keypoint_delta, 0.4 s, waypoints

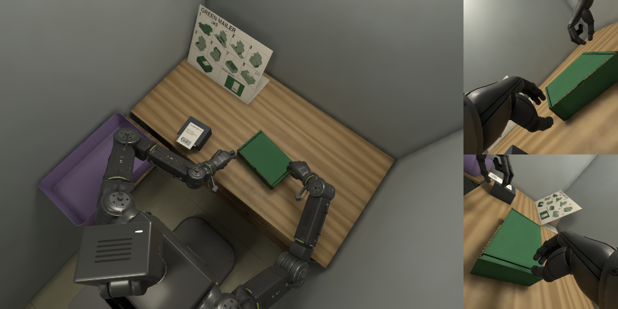R 259 1080 282, -12 98 16, -38 -19 90, 8, tips 13 28 104, 20 48 105, 5 49 105, -8 34 55, -18 33 50. L -5 1070 329, 29 91 30, -68 41 -61, 32, tips 13 -17 104, 20 -62 105, 5 -62 105, -8 -34 55, -18 -33 50. Base. Camera 1223, 1 95 32, 100 -1 0

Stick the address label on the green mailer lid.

R502495515512500500512503491t500500501i500499500m500498500r500500499l500500499 L387511510524486537505475533t500498500i501502500m500502500r500500500l500500500 B500500500
